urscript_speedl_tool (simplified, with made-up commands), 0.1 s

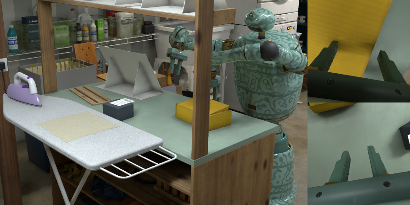R 112 589 2334, -16 92 -35, -79 -33 -51, 34. L 280 691 2164, 0 100 1, 79 -1 61, 75. Base. Camera 1614, 0 31 95, 100 0 0

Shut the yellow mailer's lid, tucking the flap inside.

right: speedl(in_tool([0.000, 0.000, 0.000, 0.00, 0.00, 0.00]), a=5)
right: rq_move(176)
left: speedl(in_tool([0.001, -0.002, 0.022, -0.38, 0.00, 0.00]), a=5)
left: rq_move(81)
set_base([0.000, 0.000, 0.00])
